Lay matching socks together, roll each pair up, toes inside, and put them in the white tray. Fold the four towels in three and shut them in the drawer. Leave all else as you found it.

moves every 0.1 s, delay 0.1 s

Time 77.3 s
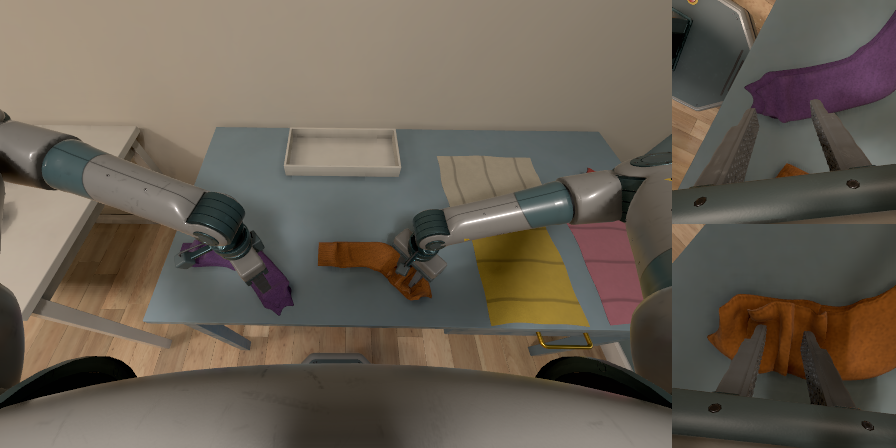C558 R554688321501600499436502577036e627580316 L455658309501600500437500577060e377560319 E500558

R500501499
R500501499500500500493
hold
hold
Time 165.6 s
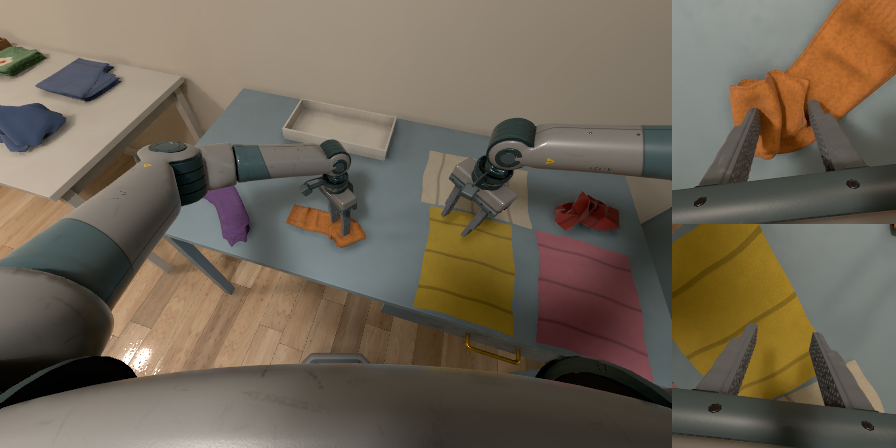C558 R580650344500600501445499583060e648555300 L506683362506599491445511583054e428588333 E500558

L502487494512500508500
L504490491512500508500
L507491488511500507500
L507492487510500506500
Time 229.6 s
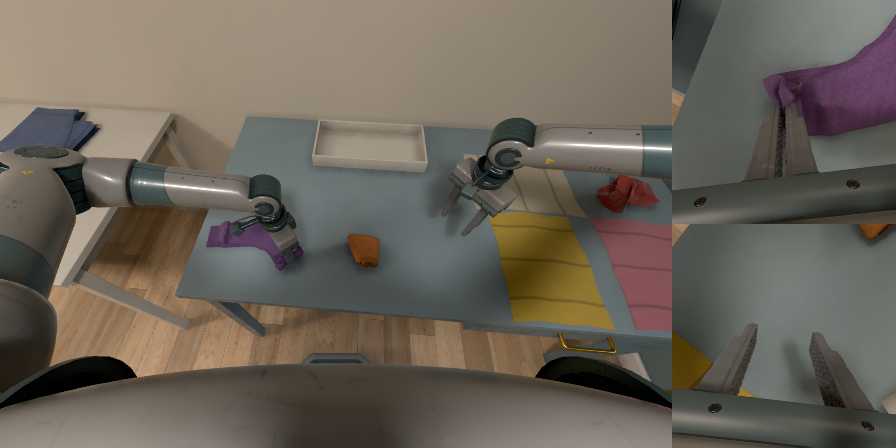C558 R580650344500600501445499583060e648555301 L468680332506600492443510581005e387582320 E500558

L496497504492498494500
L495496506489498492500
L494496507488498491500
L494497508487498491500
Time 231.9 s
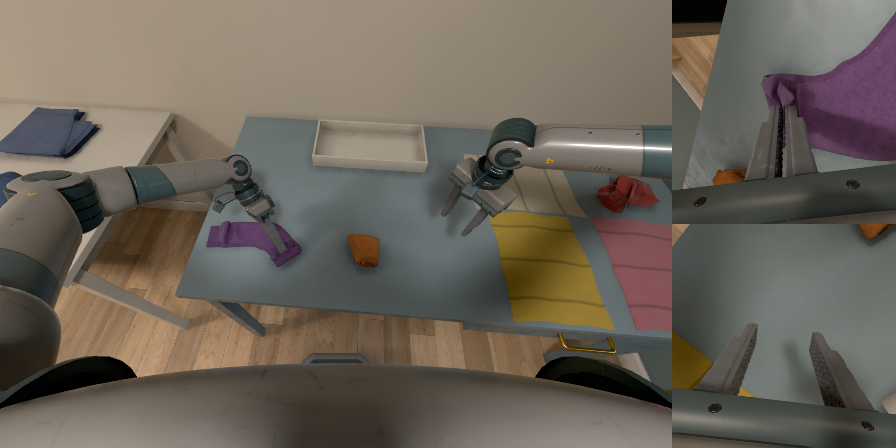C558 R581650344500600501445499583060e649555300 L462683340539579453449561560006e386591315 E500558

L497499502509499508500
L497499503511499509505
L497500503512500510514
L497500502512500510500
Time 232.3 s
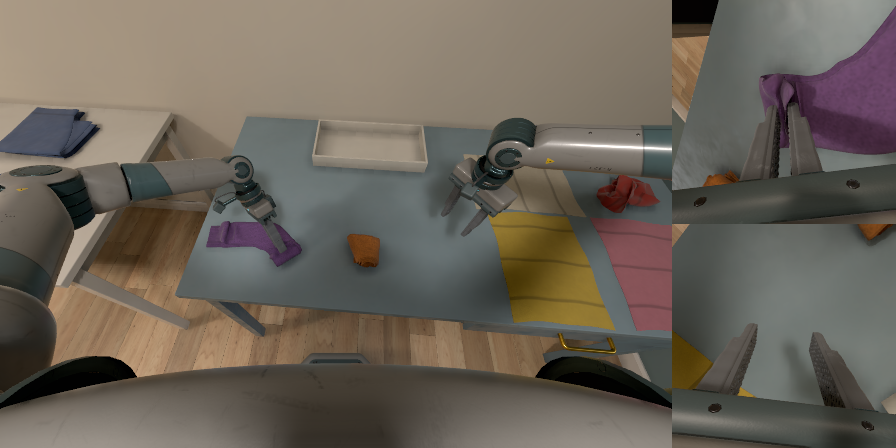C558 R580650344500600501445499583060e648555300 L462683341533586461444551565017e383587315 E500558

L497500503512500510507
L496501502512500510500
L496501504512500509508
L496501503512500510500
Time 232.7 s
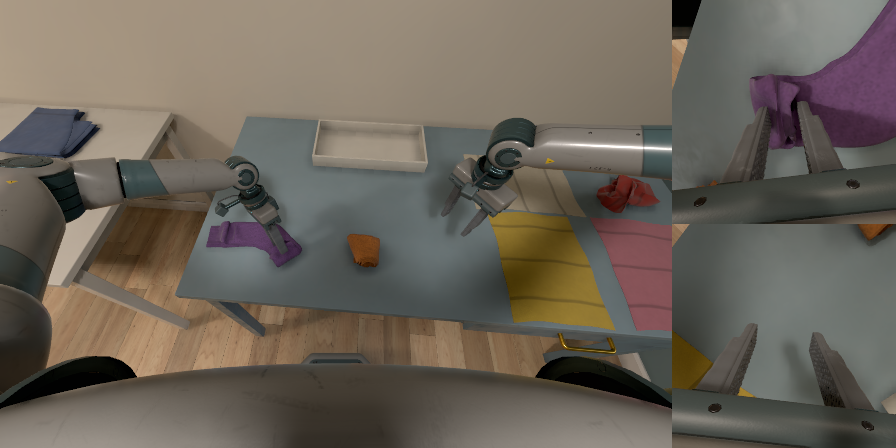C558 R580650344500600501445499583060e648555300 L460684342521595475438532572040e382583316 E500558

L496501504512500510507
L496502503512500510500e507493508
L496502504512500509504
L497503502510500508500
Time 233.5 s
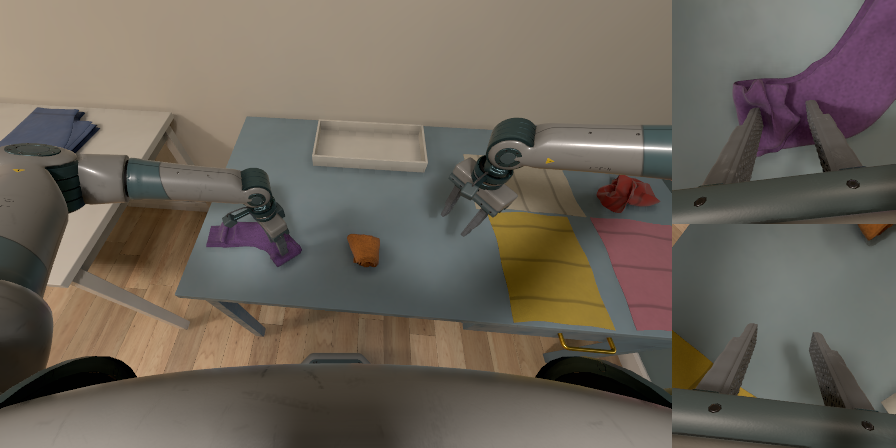C558 R580650344500600501445499583060e648555301 L458685345503600497435504576050e385581319 E500558

hold
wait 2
L499496500501501500500
L498492501502501501500
L498487501504501503500
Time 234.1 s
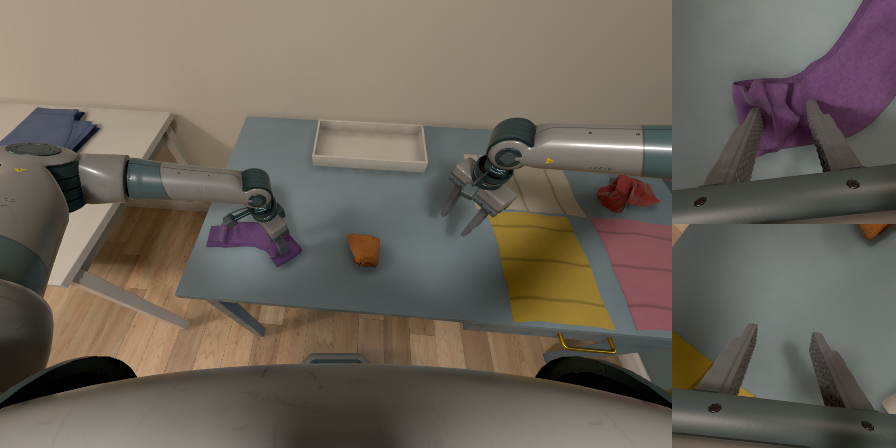C558 R580650344500600501445499583060e648555300 L458685345502600497435503576050e385581319 E500558

L499484500506500505500
L503485496507500506500
L506486492508500507500
L509489489508500507500
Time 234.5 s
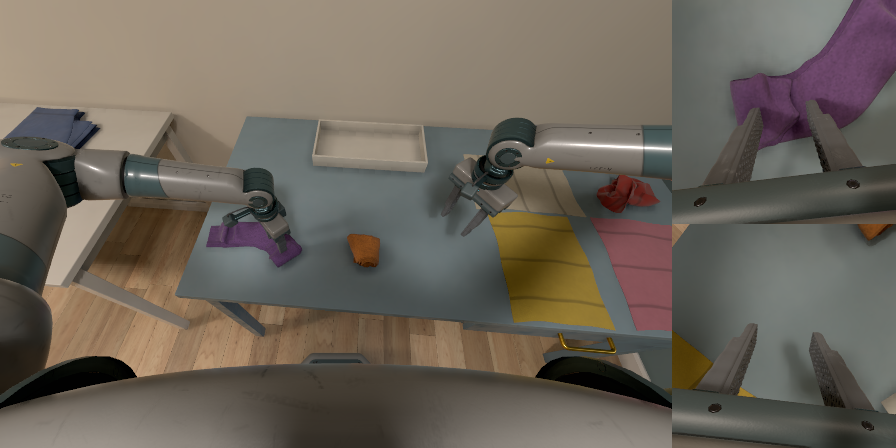C558 R581650344500600501445499583060e648555301 L459680344496600505435493576050e386578321 E500558

L509491488508500506503
L508493489506500505500
L507495490504500503500
L504497493502500502500
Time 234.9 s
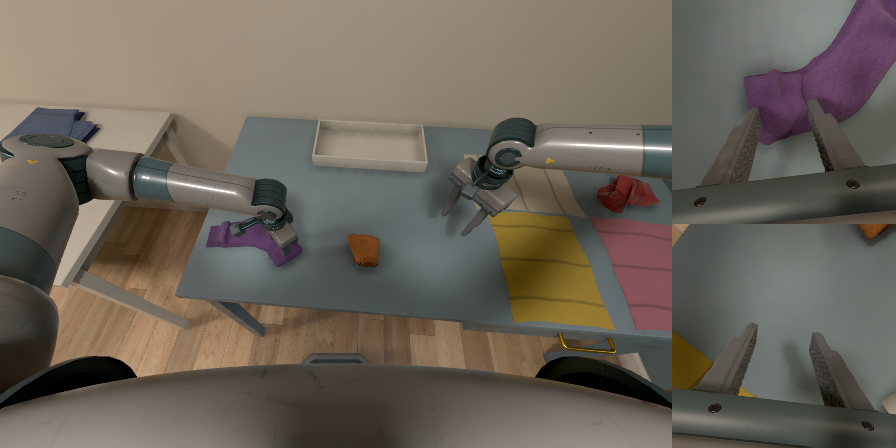C558 R580650344500600501445499583060e648555301 L461678341490599512436484575053e389579323 E500558

L501499496501500501500
L500499498
hold
hold
L501501497501501500497
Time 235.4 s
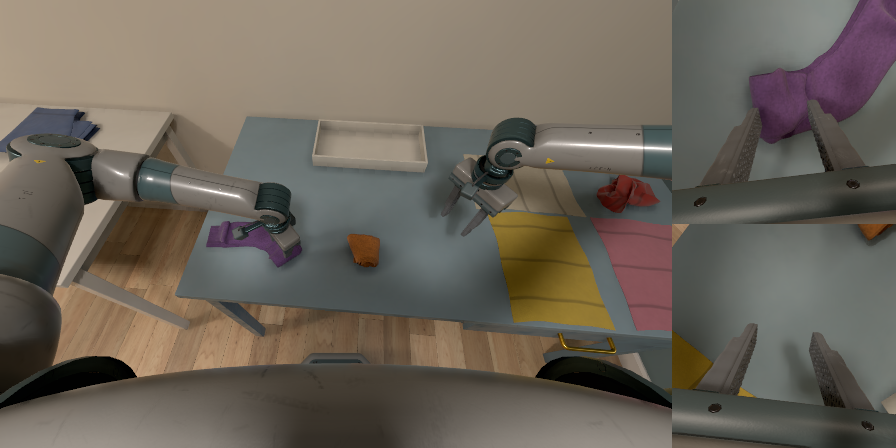C558 R580650344500600501445499583060e648555301 L462677340489598513436482575053e391580323 E500558

L503503495501502501500
L505506491502503502500
L507507489503503503494
L507509487505504503500
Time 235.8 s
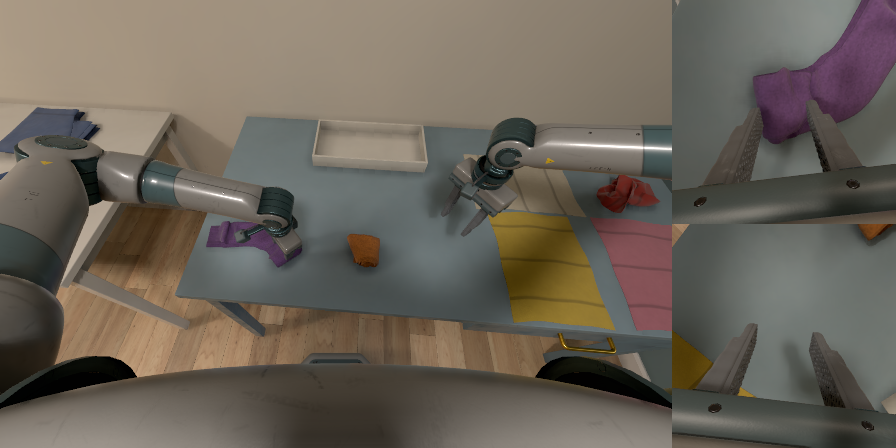C558 R580650344500600501445499583060e648555301 L464679339488598515438481576044e392581324 E500558

L507511488505505503497
L505514491504505503500
L503515494503504502500e511509502
L501514497
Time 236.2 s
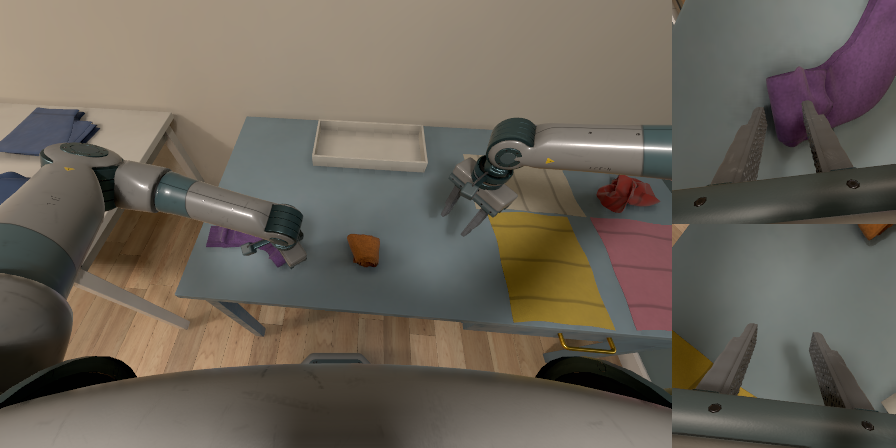C558 R580650344500600501445499583060e648555301 L466683336485597521443475578041e397585324 E500558

L500512498500501500500
hold
L499503499
hold
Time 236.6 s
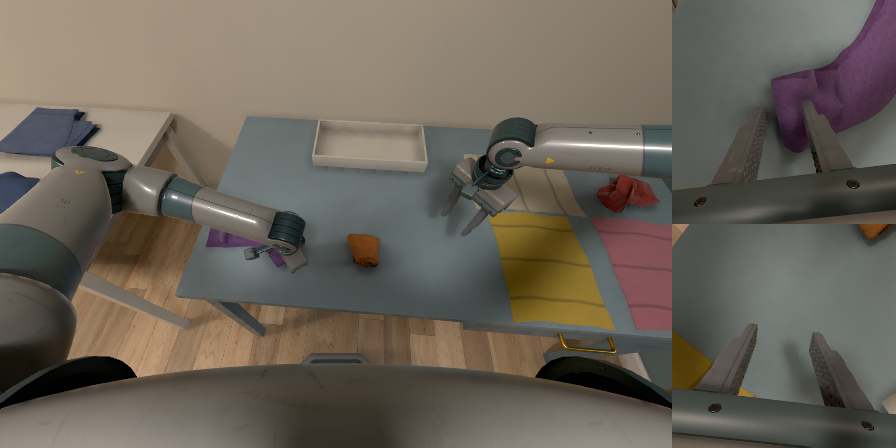C558 R580650344500600501445499583060e648555301 L466686335485597521444474579041e399587324 E500558

hold
L499500499500500500494
L498500500501500500500
L497500502502500501494
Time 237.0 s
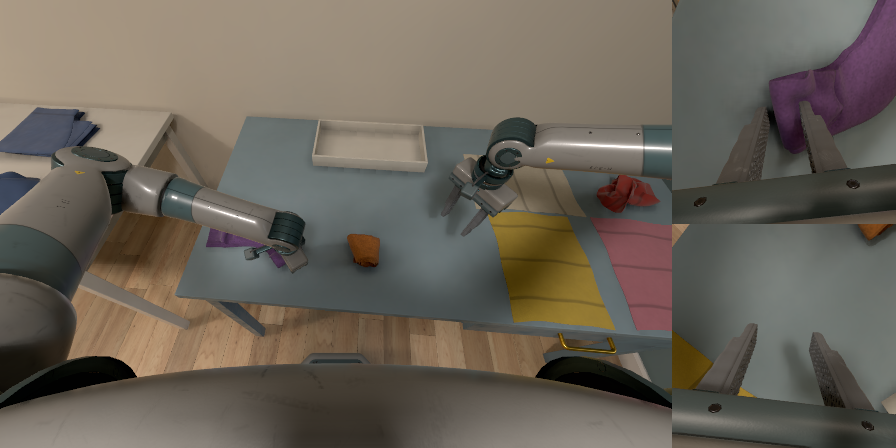C558 R580650344500600501445499583060e648555301 L466687335485597521444474579035e399587324 E500558

L497500502
L497501503502500501494
L496502503
L496503503501500500494
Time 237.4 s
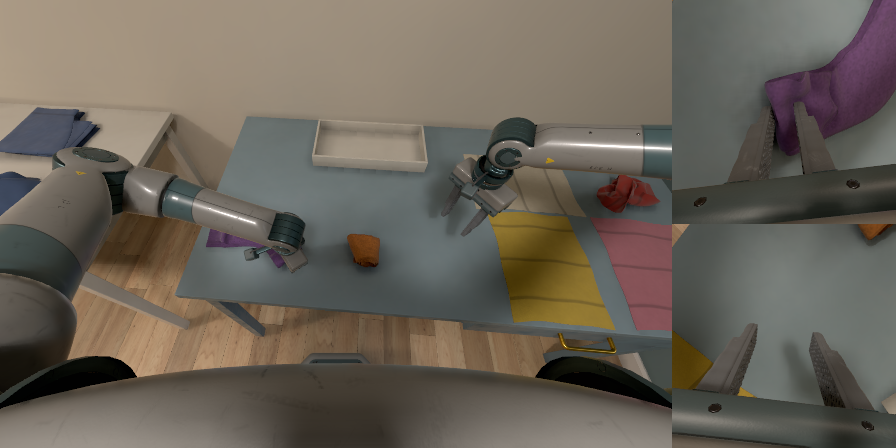C558 R580650344500600501445499583060e648555301 L465687336484596523445472578023e399588324 E500558

L496503503
L496503503500500500493
L496502503
L497501502499500499494
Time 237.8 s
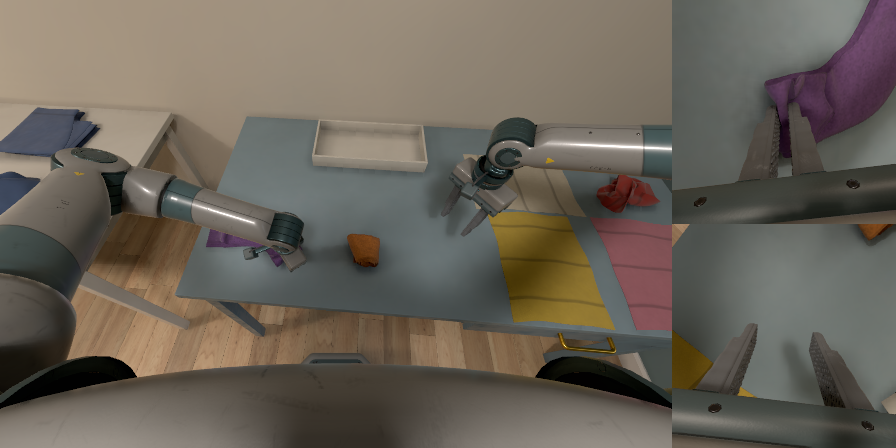C558 R580650344500600501445499583060e648555301 L464688338484596524445471578011e398588324 E500558

L497501502499499499494
L498501501
hold
L499501500500500500500
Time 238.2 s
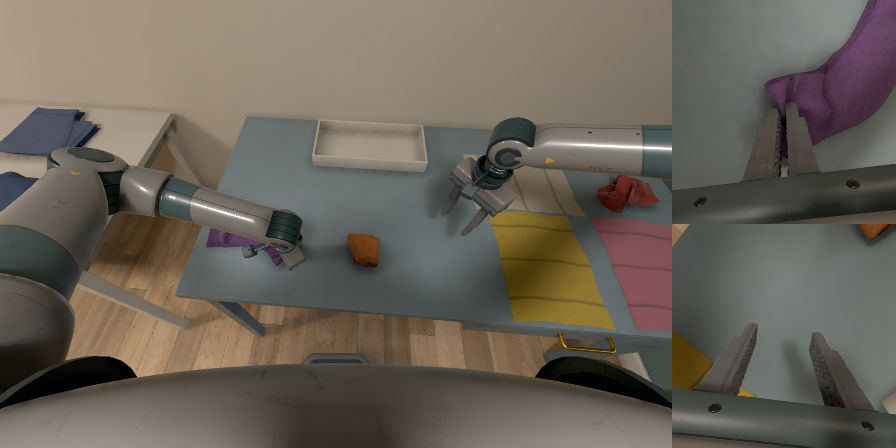C558 R580650344500600501445499583060e648555301 L464687338484596523444472578007e397587324 E500558

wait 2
L499498499498500499500
L500496499496500497500
L500492498493500496500
L500489498491500494500
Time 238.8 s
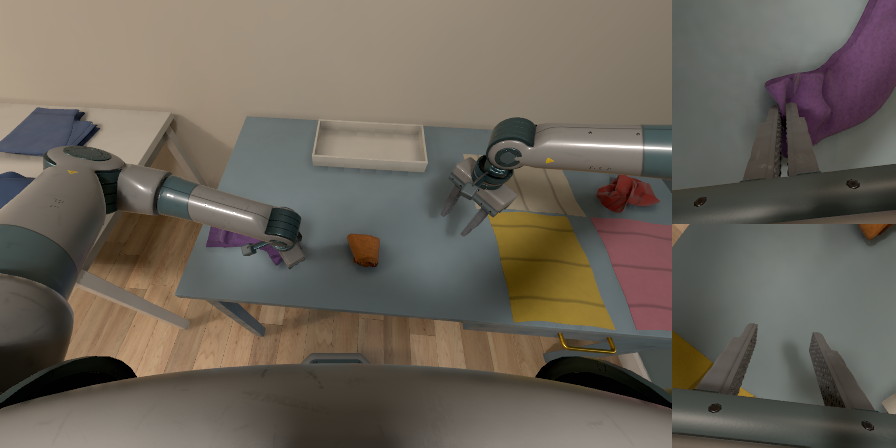C558 R580650344500600501445499583060e648555301 L464687338486597520444475579007e397586324 E500558

L500488498490500493500
L500488498489500492500
L499489500489499491500
L497490502488498491500
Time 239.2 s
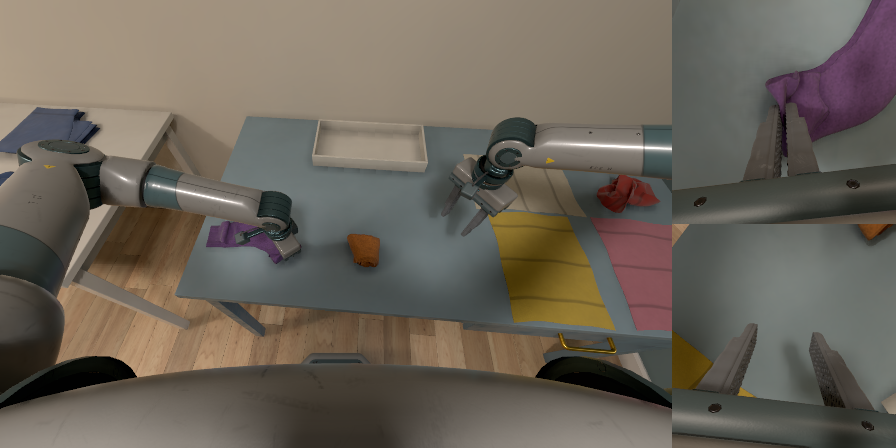C558 R580650344500600501445499583060e648555301 L464683338493599509442489581007e392582323 E500558

L496491504489498492500
L495491505490498492500
L496493504492499493500
L496494504493499495500
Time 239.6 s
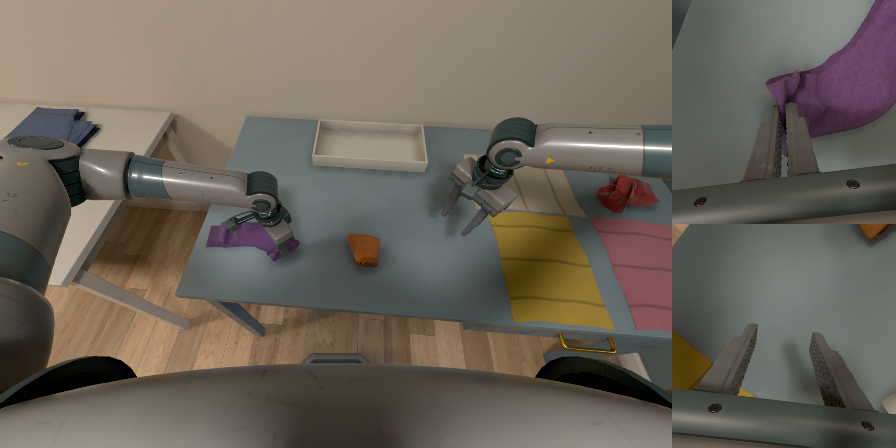C558 R580650344500600501445499583060e648555300 L463680339503600496440505580007e387579321 E500558

L497496502496499497500
hold
hold
hold
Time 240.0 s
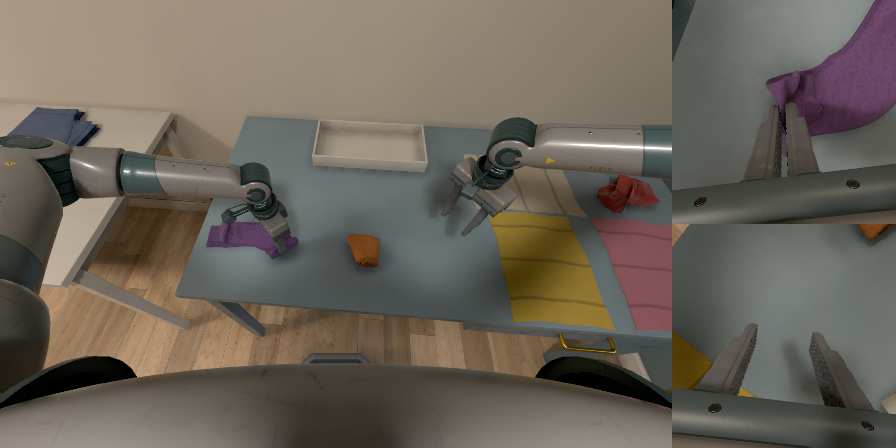C558 R580650344500600501445499583060e648555300 L462679340506599492440511579007e385578320 E500558

hold
L500500499
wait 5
L499497499499500499500
L499494500498500498500
L497490501496499497500
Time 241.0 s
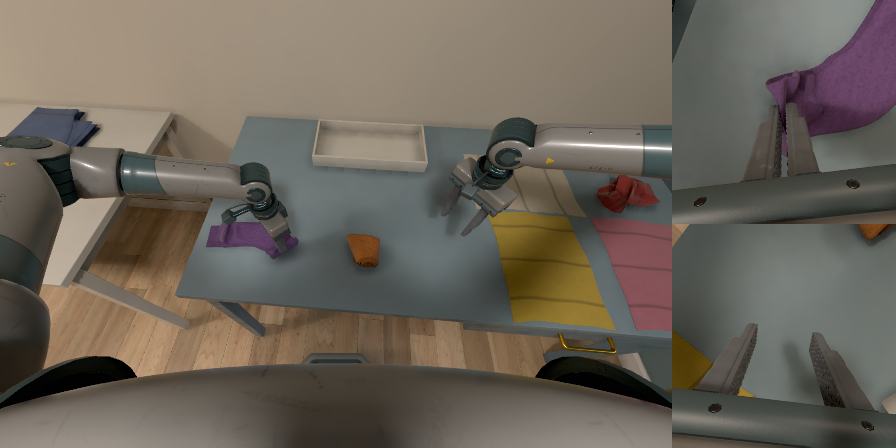C558 R580650344500600501445499583060e648555300 L462679340507599491440511579007e384578320 E500558

L496488503495498496500
L495489504493497495500
L494492505492496493500
L493495507490495492500
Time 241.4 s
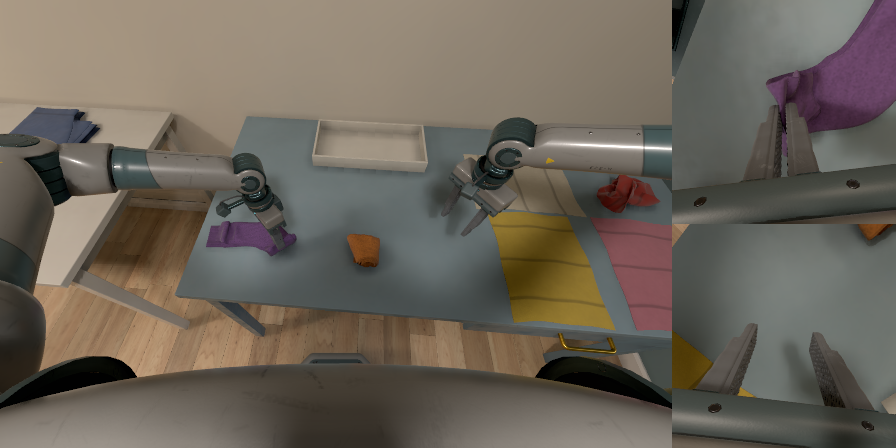C558 R580650344500600501445499583060e648555301 L461676341511598485439519577007e382576319 E500558

L492498507490495491500
L492500508490496491500
L492501508491496492500e498504497
L493502507493497494500
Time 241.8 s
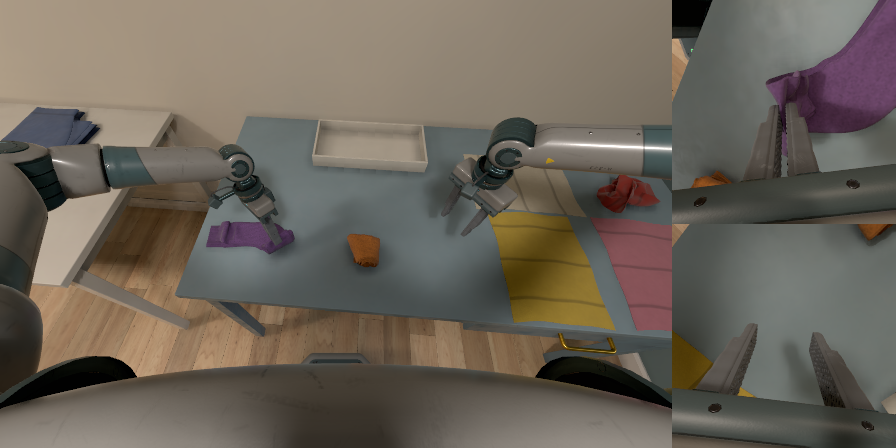C558 R581650344500600501445499583060e649555300 L458675344523594474437535570007e380577316 E500558

L494501505495497495500
hold
L498500500
hold
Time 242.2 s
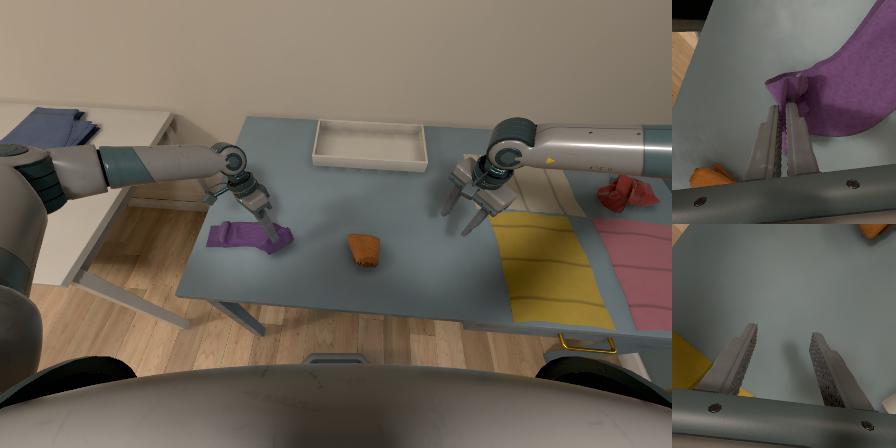C558 R580650344500600501445499583060e649555300 L457676346528591470437541566007e379578316 E500558

hold
hold
L498500501499500499500
L497501503497499497500
L495503505495498495500
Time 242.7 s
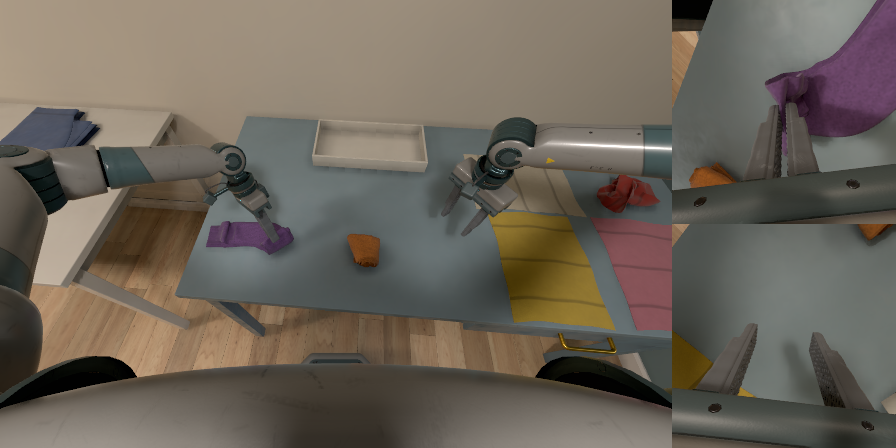C558 R580650344500600501445499583060e649555300 L457676346529591470438542566007e379578315 E500558

L493505506493497493500
L492506506492497492500
L493508506492496491500
L494510505493497492500
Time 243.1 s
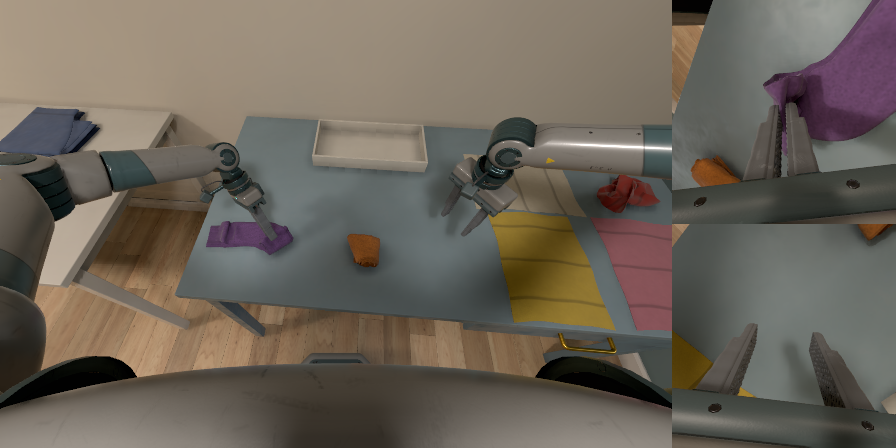C558 R581650344500600501445499583060e649555300 L455678348536586464439551560007e380582315 E500558

L496512503494497493500
L497511502495498495500
L498509500
L499505500498499498500
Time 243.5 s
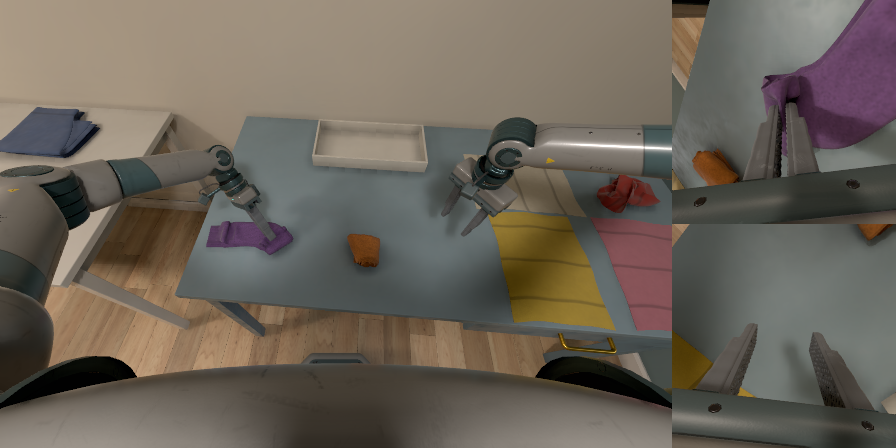C558 R581650344500600501445499583060e649555300 L453682350544580459442560554007e382587314 E500558

hold
hold
L500499499
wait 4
L499499499502500502500
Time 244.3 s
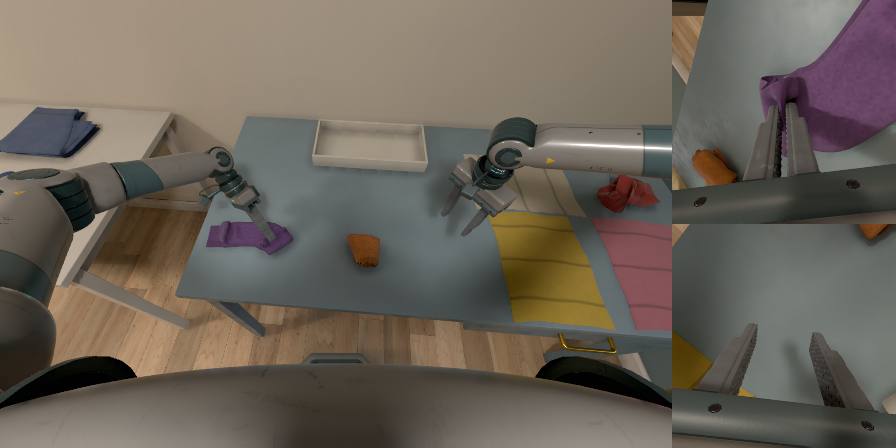C558 R581650344500600501445499583060e649555300 L453683350545579458442562553007e383589314 E500558

L499499500504500504504
L498498500507500508500
L498498501509500510507
L497498501511500511500
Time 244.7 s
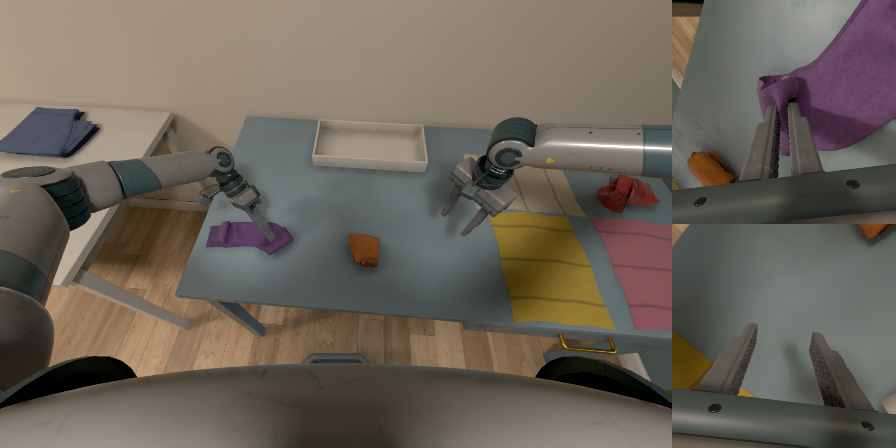C558 R581650344500600501445499583060e649555300 L453683350542582461440557556011e382587314 E500558

L497499502511500512507
L497500502512500512500e498483506
L497500503511500512508
L496501503511500512500
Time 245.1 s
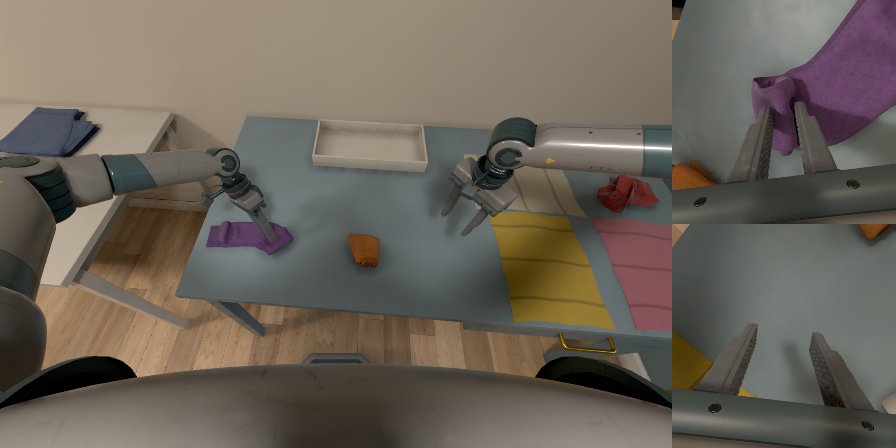C558 R581650344500600501445499583060e649555300 L452683351530591472433541562025e380582315 E500558

L496501503511500512508
L495502503512500512500
L495502503512500512508
L495502503511500512500
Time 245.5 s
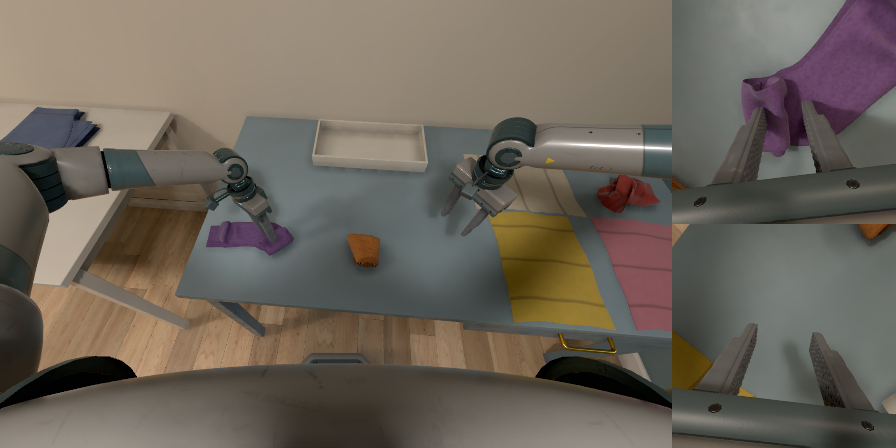C558 R580650344500600501445499583060e649555300 L451684352517597484428523566041e380577316 E500558

L495500503511500512500
L496495502509500509500
L497489502507500507500
L498485500506500506500
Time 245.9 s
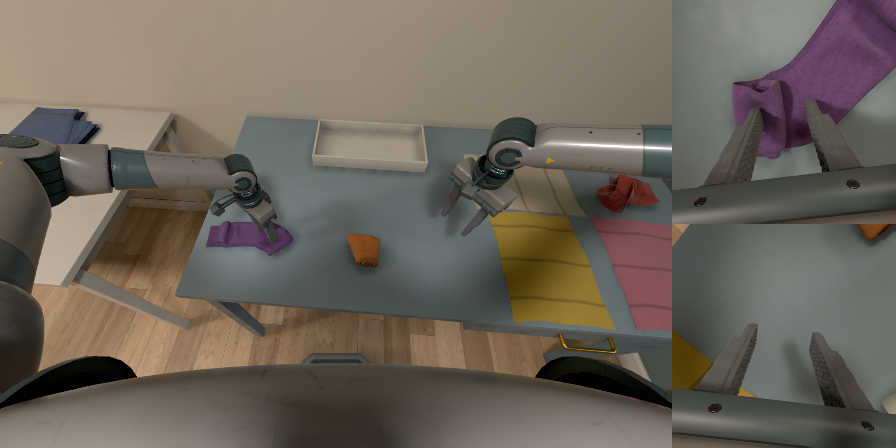C558 R580650344500600501445499583060e648555300 L449684353504600497426505568049e382576318 E500558

L500485498506500507503
L504487494506500507500
L508490492507500507500
L511492490506500507500e515497511
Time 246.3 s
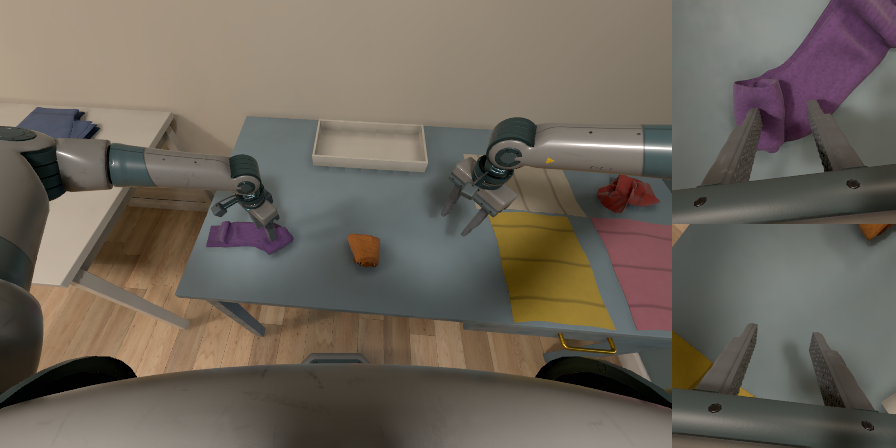C558 R581650344500600501445499583060e649555300 L449679353496600504426495567052e383573320 E500558

L511493489506500506500
L510495490504500505500
L507496491503500504500
L504498494
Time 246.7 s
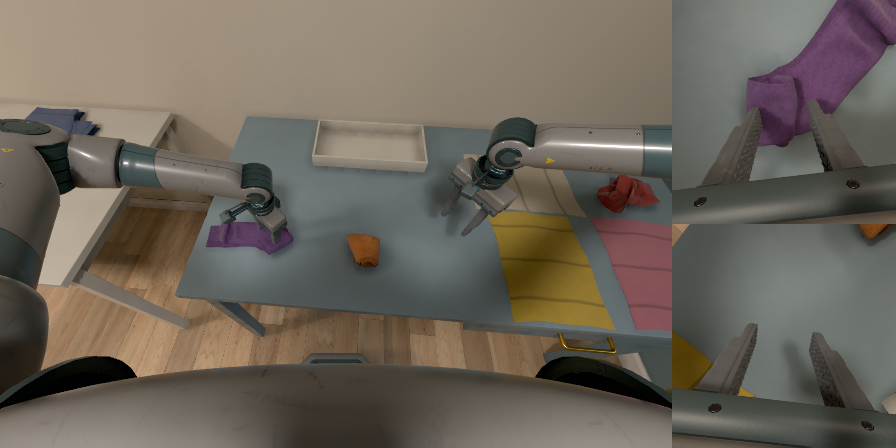C558 R580650344500600501445499583060e648555300 L453677350489599511427485567052e386573323 E500558

hold
hold
hold
L502501497501502501500
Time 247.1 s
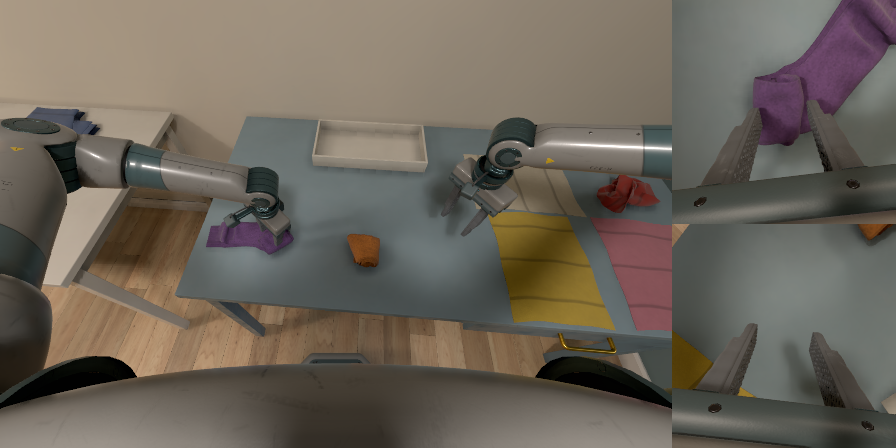C558 R580650344500600501445499583060e648555300 L454677349487598512427482566052e388573324 E500558

L505502496502504502497
L508505493504506503500
L510507493506508504500
L510509492507510505500
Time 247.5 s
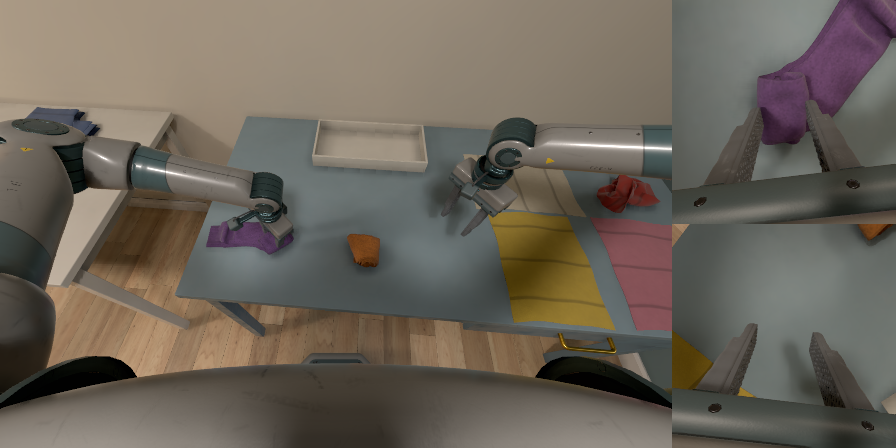C558 R580650344500600501445499583060e648555300 L456678348485598515431479569049e390574325 E500558

L510510493507511506496
L507513495506509505500
L504516497503506503500
L501515499
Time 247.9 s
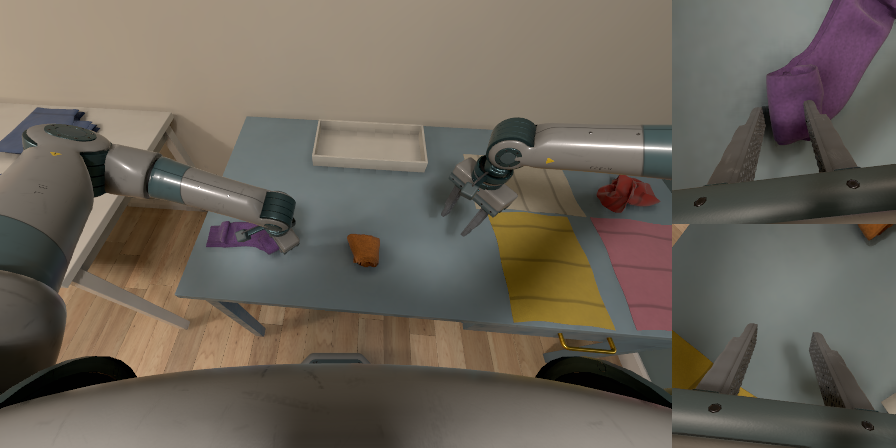C558 R580650344500600501445499583060e648555301 L459682346481595524441469575045e396578326 E500558

L499512500
L499507499
hold
hold
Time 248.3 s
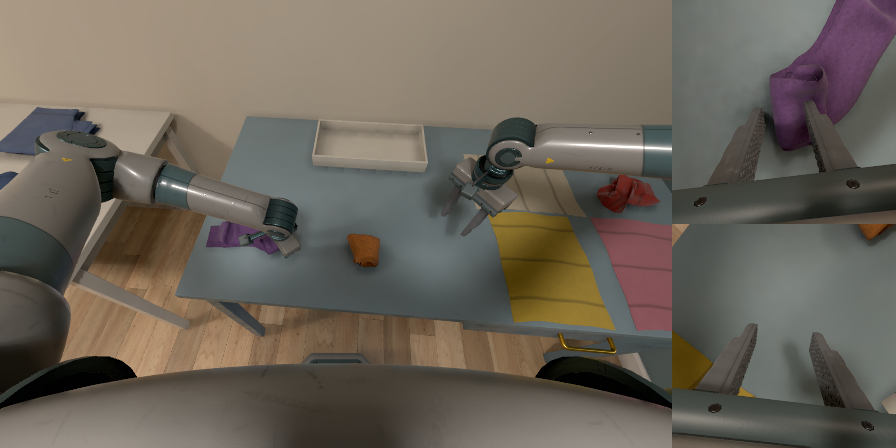C558 R580650344500600501445499583060e648555300 L459686346481595525442469575045e397581326 E500558

hold
L499500499500501500493
L498500501501501500500
L497501502501500501494
L497501503502500501500
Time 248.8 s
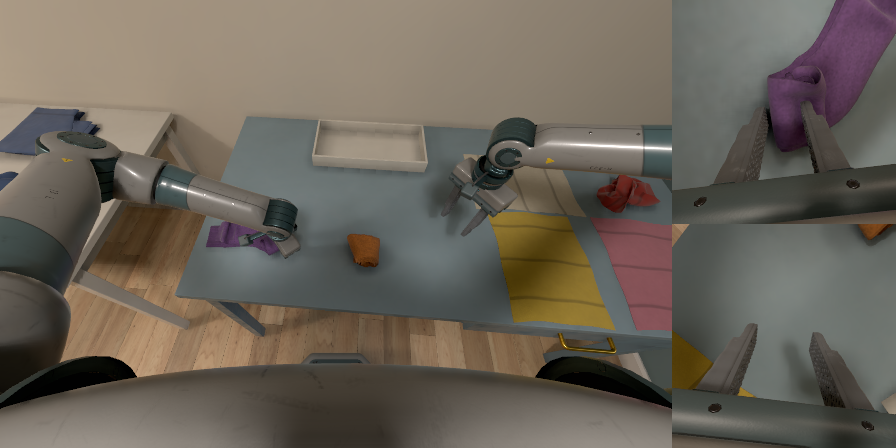C558 R580650344500600501445499583060e648555301 L459686346481595525443468576032e397581326 E500558

L497501503502500501493
L497501503
L497501502501500500493
L496501503500500500500
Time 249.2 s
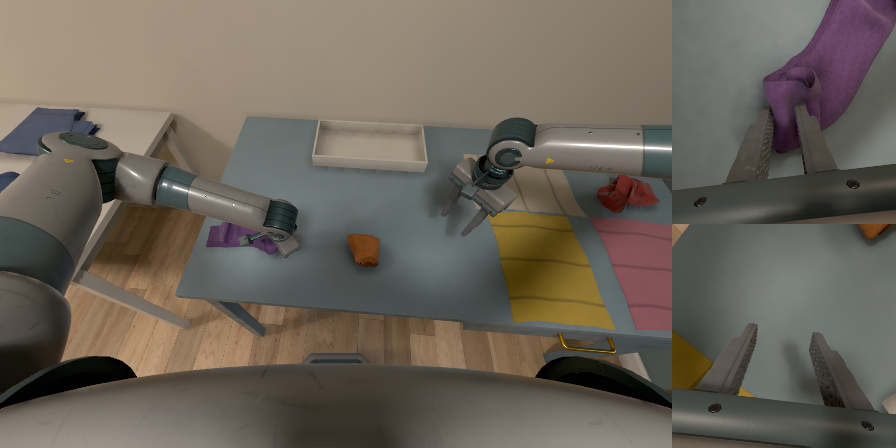C558 R580650344500600501445499583060e648555301 L458686348480594527443466575019e397582326 E500558

L496501502499500499492
L496501503
L497501502499500499493
L498500501499500499493
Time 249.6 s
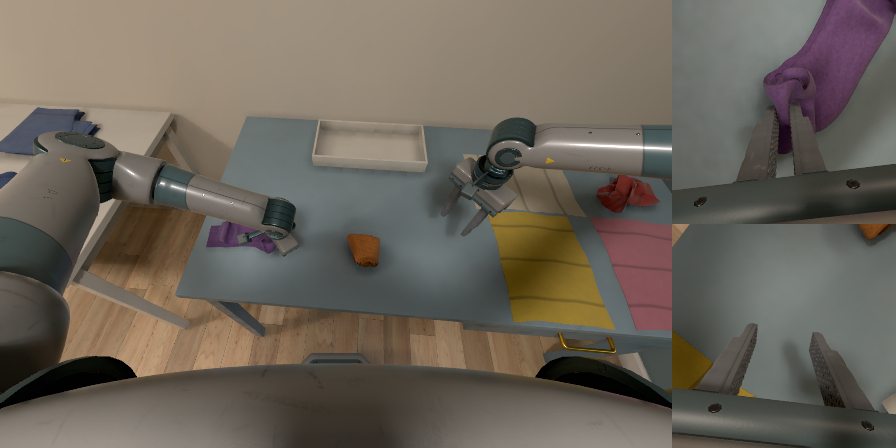C558 R580650344500600501445499583060e648555301 L457686349480594527443467575011e396581326 E500558

L499501500499500499495
L499501500500500500495
L499501499500500500495
hold
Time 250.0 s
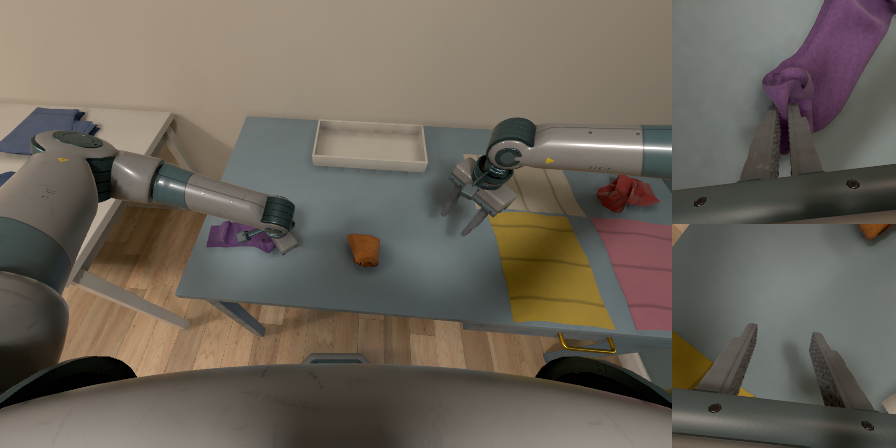C558 R580650344500600501445499583060e648555301 L457686349480594526443467575010e396581326 E500558

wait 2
L500499499498499498500
L500498498496498496500
L500496499493496494500
L499494499490495492500
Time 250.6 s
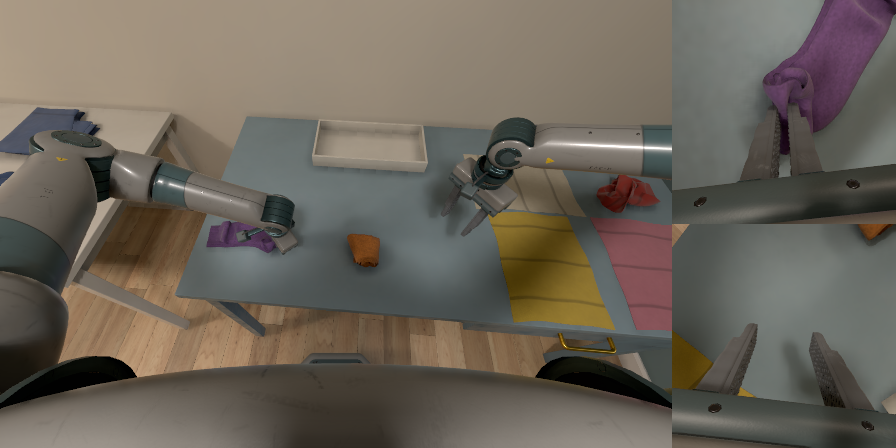C558 R580650344500600501445499583060e648555301 L457686349482595524441470575010e395580325 E500558

L499491500489494491500
L499489501489494490500
L498488501490492490500
L497489502491491490500
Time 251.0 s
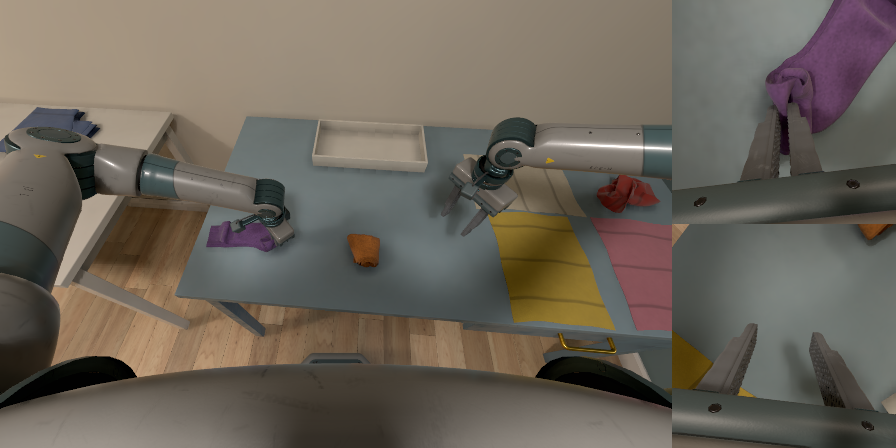C558 R580650344500600501445499583060e648555300 L457684349489599512435483574010e391577324 E500558

L494489502492490491500
L493490502492490491500
L492490503492490491500
L492490503493491492500
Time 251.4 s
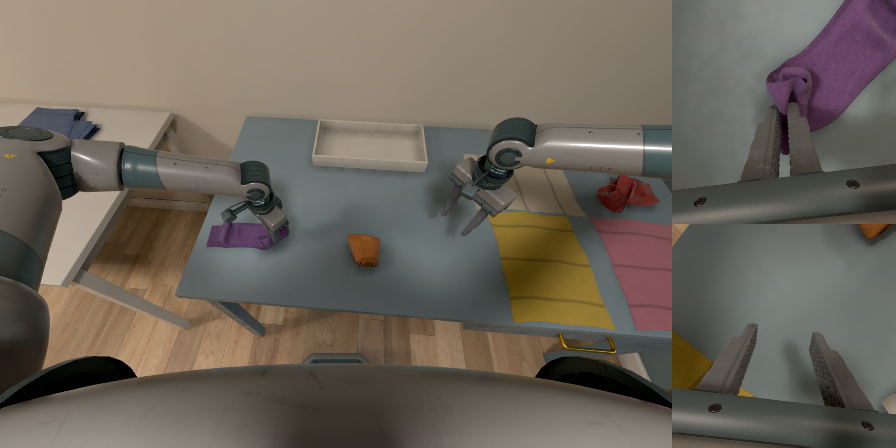C558 R580650344500600501445499583060e648555300 L455680350499600502427498568010e385575321 E500558

L493491503494492493500
L494492502496494495500
L496495501497496497500
hold
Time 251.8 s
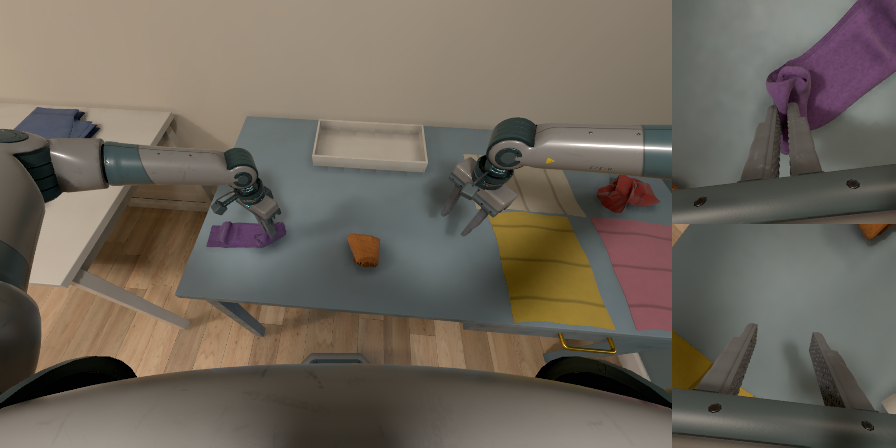C558 R581650344500600501445499583060e649555300 L453677351508600495421509560009e380573318 E500558

hold
hold
hold
hold
L498499499499498498500
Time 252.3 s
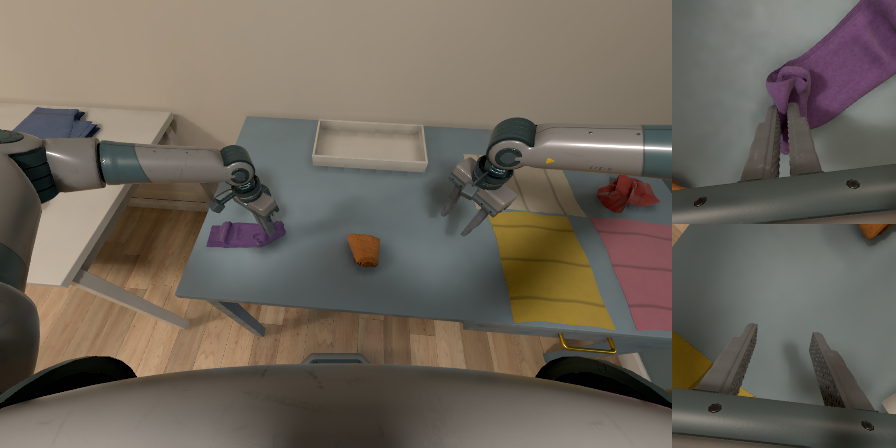C558 R580650344500600501445499583060e648555300 L453677352509599494420511559009e380573318 E500558

L496498500498495496500
L493498502497491494500
L490497503496489492500
L489497504496487491500
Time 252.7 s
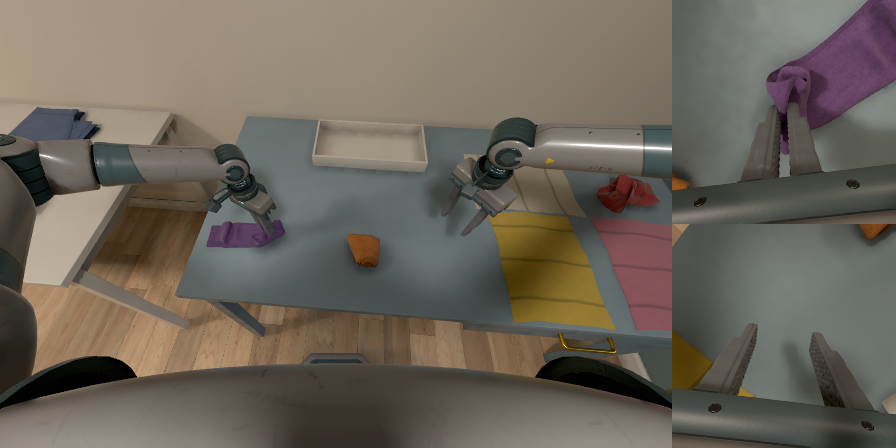C558 R580650344500600501445499583060e648555300 L451676352514599492417516554009e378574316 E500558

L489497504495486490500e485501487
L489498503495486490500
L489498503495486490500
L489499502496487490500
